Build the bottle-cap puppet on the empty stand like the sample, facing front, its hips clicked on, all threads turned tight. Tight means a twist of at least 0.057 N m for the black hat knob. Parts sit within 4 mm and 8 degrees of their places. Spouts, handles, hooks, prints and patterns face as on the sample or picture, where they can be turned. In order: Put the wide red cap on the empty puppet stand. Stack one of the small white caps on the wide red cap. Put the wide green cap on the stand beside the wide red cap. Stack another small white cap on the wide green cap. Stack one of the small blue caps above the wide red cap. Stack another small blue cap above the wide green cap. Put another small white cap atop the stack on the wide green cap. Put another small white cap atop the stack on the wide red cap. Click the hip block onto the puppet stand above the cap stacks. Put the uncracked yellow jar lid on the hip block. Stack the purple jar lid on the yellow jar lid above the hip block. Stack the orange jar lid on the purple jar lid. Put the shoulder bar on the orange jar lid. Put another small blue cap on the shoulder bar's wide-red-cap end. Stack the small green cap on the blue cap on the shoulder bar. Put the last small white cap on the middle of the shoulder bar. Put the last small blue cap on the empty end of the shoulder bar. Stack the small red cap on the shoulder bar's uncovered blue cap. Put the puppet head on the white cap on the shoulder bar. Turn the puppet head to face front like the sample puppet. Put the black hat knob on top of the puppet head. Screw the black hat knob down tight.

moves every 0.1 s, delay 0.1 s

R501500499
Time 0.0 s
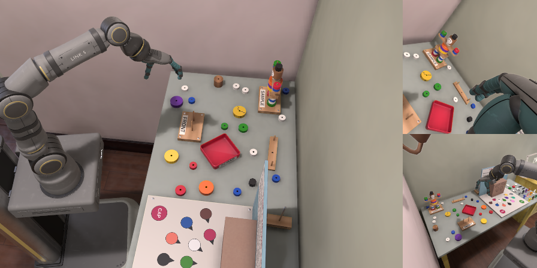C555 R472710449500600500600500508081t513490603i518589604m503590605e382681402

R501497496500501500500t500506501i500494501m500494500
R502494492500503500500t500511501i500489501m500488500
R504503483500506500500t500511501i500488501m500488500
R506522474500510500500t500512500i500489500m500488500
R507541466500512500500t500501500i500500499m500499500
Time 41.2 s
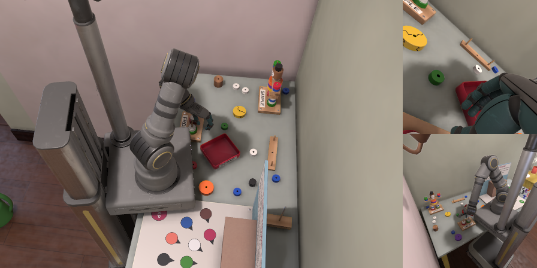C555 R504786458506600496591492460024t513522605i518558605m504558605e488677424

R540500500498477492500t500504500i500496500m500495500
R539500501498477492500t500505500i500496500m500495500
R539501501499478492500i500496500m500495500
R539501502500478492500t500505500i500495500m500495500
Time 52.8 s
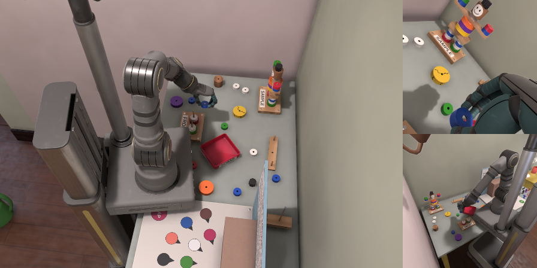C555 R501768469500600500600500495022t513521604i517556606m503555605e467668409

R478513504500506500500
R491510502
hold
hold
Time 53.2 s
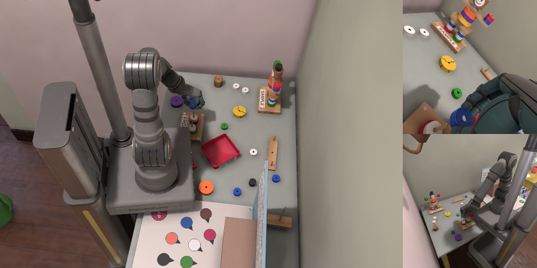C555 R493771470500600499599499488022t513521604i517556606m503555605e465670414

R502499500
hold
R501503500501500500500t499506499
R501510499502500499500
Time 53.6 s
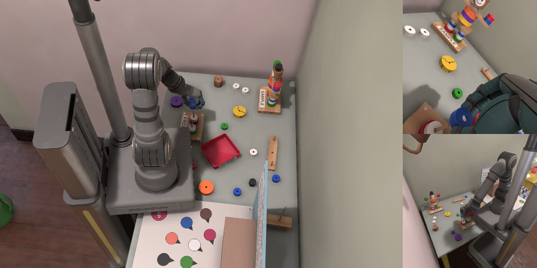C555 R493771470500600500599500488022t513521604i517556606m503555605e465670415

R501517499503500498500
R502521499504500497500
R501520499
R501517499
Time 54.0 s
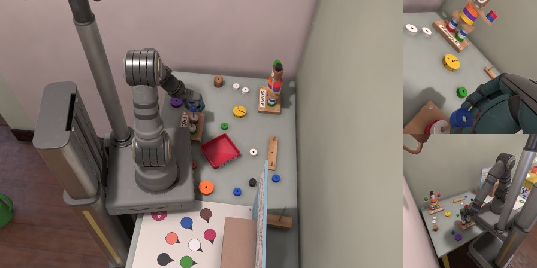C555 R493777471503600503599498488022t512520604i517556605m503555605e465671418

R501514499
R501515499
R501516499t501507499i500496499
R500516499
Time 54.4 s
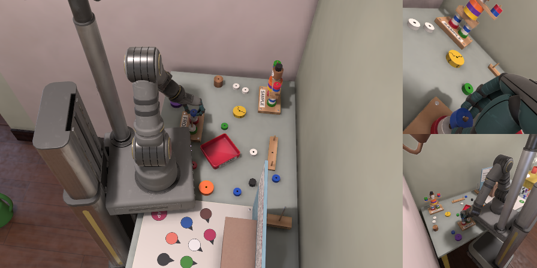C555 R493783470503600504599497488022t512520604i517556605m503555605e465672423

R500512499t501504500i500498500m500499500
R500507499t499500500i499500500m500499500
Rt500499500i500501500m500501500
Rt500498500i500502500m500502500
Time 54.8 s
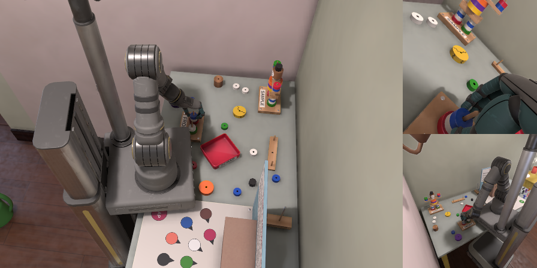C555 R493787470503600504599497488024t512519605i517557606m503555605e465674427

Rt500498500i500502500m500503500
Rt500497500i500503500m500503500
Rt500496500i500506500m500507500
Rt501497500
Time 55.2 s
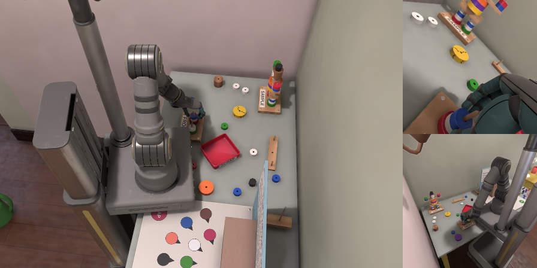C555 R493787470503600504599497488029t512517605i517559606m503558605e465674427

hold
hold
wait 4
R501489499
R501477499t500499500i500501500m500502500
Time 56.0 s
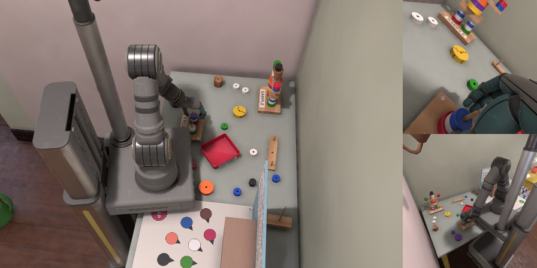C555 R493787470503600504599497488036t512515605i517564606m503564605e465674427

R501459500
R501448500m500501500
R501440500
R501438499
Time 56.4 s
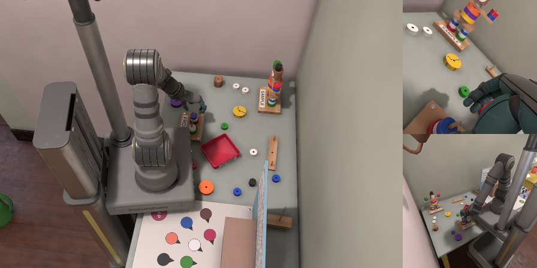C555 R493776471503600504599497488038t512514605i517565606m503565605e465670417

R501438499
R501438498
R506439495500502500500
R513443489500504500500e504501468
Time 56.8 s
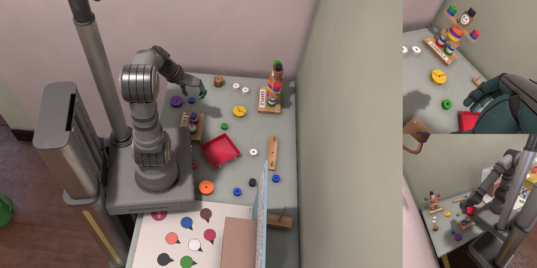C555 R493754471503600504599497488038t512514605i517565606m503565605e465668402

R527458477499509500500
R539475467499513501500
R550490458499516501500
R553497455499517501500
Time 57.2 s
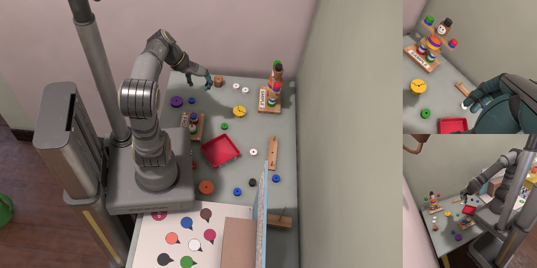C555 R501738464503600504598498480038t512514605i517565606m503565605e466668391

R554499454499517500500
R554500454499518500500
R554500454499518500500
R554500454499518500500
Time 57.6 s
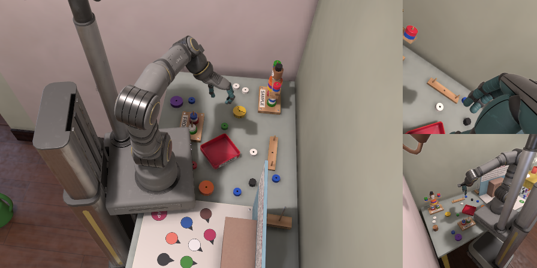C555 R517737451502600502593499462038t512514605i517565606m503565605e465669385

R554500454499517501500
R554500455499517501500
R554500455499517500500
R554500455499518500500
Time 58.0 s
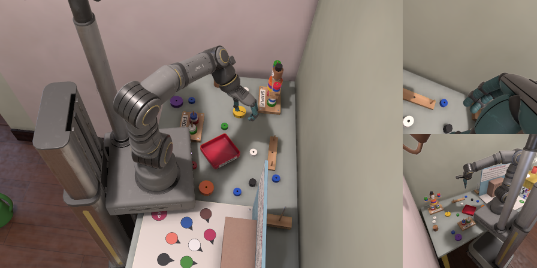C555 R535737435501600501583500444038t512514605i517565606m503565605e466668388

R554500454499518500500
R553502455500517500500
R549511459500515500500
R542523466500513500500
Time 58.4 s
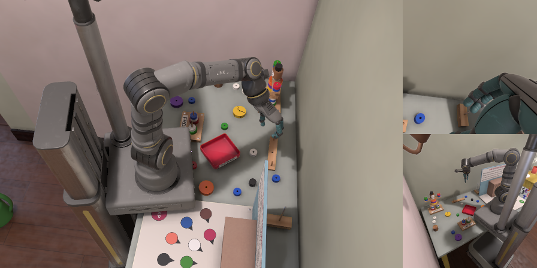C555 R556737417500600500567500426038t512514605i517565606m503565605e471668399

R528538477499509500500e526509539
R515549488
R505555496500501499500
R502556499
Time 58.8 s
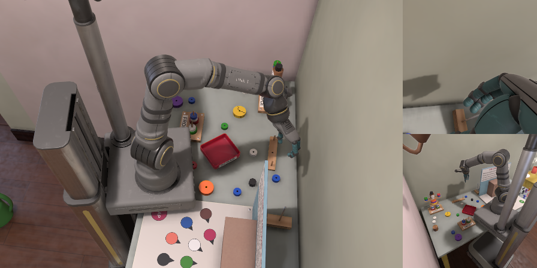C555 R567748408499600500557500418038t512514605i517565606m503565605e480671412

R501557500
R500557500
R500556500
R500554500
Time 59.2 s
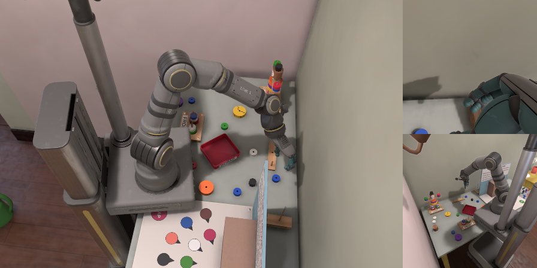C555 R568768408500600500557500418038t512514605i517565606m503565605e487676421

R500547499
R500538499
R500523499
hold
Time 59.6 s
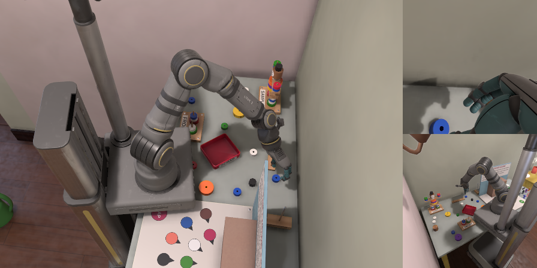C555 R568785408500600500557500418038t512514605i517565606m503565605e494684430

hold
hold
R500505500
R500511500
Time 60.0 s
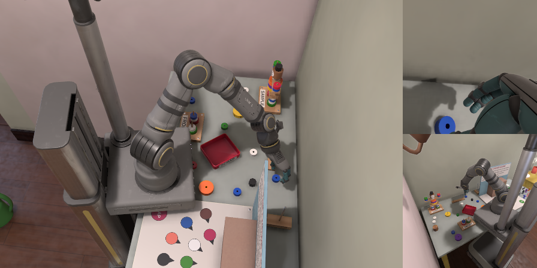C555 R568788408500600500557500418038t512514605i517565606m503565605e495685431

R500518501
R500520501t500503500i500496500m500497500
R500520500500501500500t500506500i500493500m500495500
R500517499m500495500
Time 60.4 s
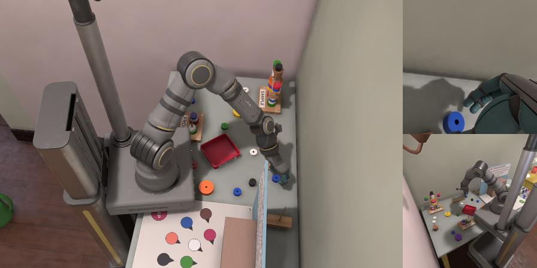C555 R567794408500600500557500418036t512515605i517563606m503564605e497688434

R500510499t500505500i500493500m500495500
Rt500505500i500493500m500494500
Rt500505500i500493500m500494500
Rt500500499i500498500m500494500
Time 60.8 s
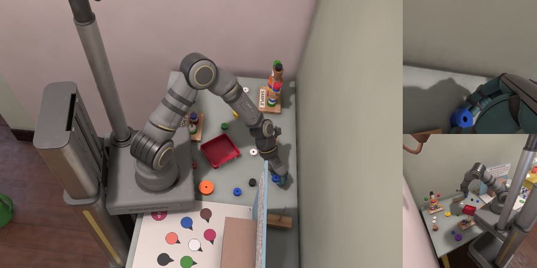C555 R567797408500600500556500417024t512520605i517556606m503557606e499691436

Ri500499499m500497500
R500499499t501507498i500493498m500499499
R500490499t501510498
R499478500t501508499
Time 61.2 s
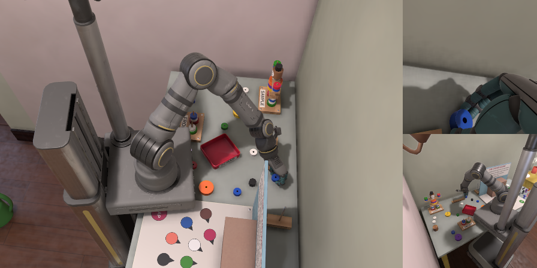C555 R567797408500600500556500417023t512519604i518554606m503555606e499691436

R494464504i500495499
R486457509500499500500
R471463520
R456475529t501508499i499493498m500498499
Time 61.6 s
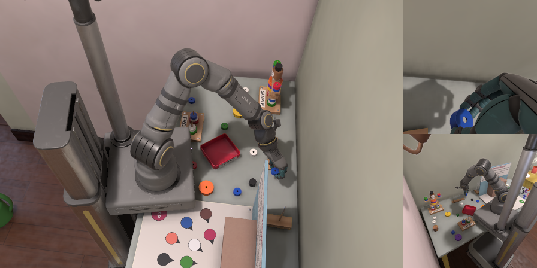C555 R565785410500600500557500418022t512520604i518555606m503555605e493684432

R446485536500499500500
R443488537
R443489538500498501500
R443489538
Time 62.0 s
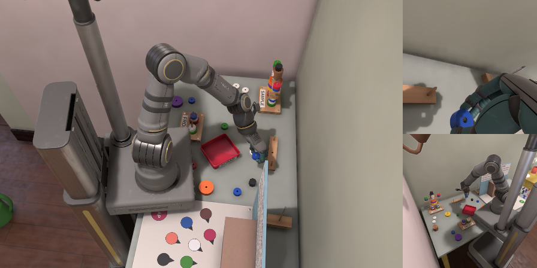C555 R546779422501600500558500418022t512520605i518554606m503555605e479676428

R444488538
R443488538499499501500
R443488538
R443488538500499501500
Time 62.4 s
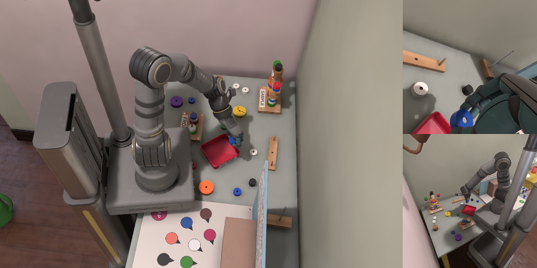C555 R527775436500600500559500420022t512520605i518554606m503555605e470671420

R443488538500499500500
R444488538500498501500
R444488538
R448490536500499501500
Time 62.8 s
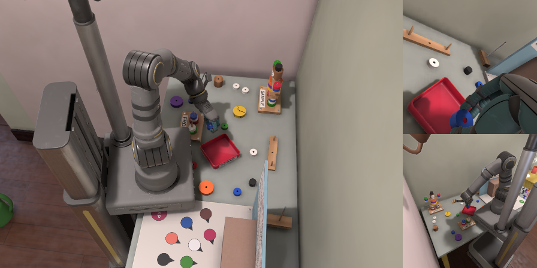C555 R507771449501600499561499421022t512520605i518554606m503555605e466670416

R458497529
R471504520
R485506510
R494504504
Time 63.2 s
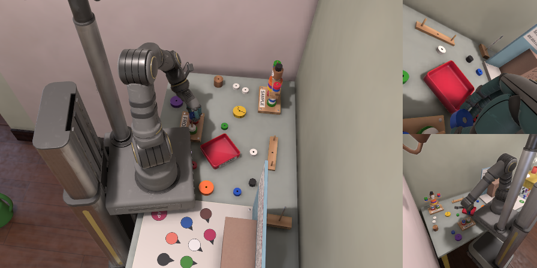C555 R493770458501600499561499421022t512520605i518554606m503555605e462671420

hold
hold
hold
R501507499501500499500
R501514498502500498500
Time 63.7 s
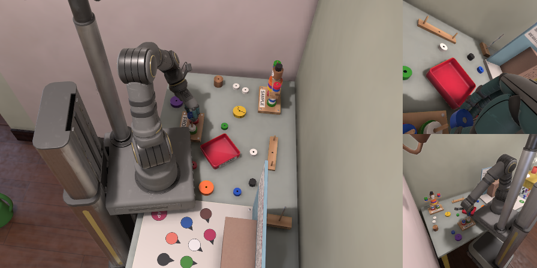C555 R492771459500600499561499421022t512520605i518554606m503555605e461672421

R501521498503500498500
R501522499
R501519499502500499500
R501515499
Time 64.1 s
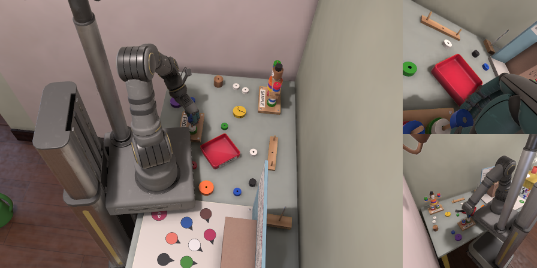C555 R492778459502600502561500421022t512520605i518554606m503555605e460673425

R501514499
R501516499
R501517499
R501515499t500507499i500495499m500499500
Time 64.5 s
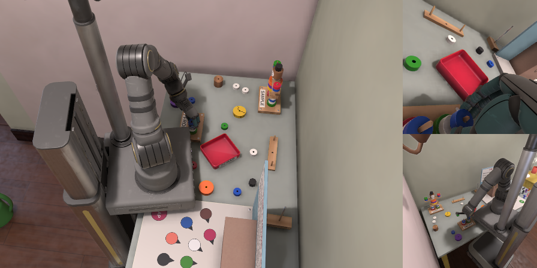C555 R492784459503600502561500421022t512520605i518554606m503555605e459675429

R501510499t500502500i500498500
Rt500499500i500501500m500501500
Rt500499500i500501500m500501500
Rt500498500i500502500m500502500
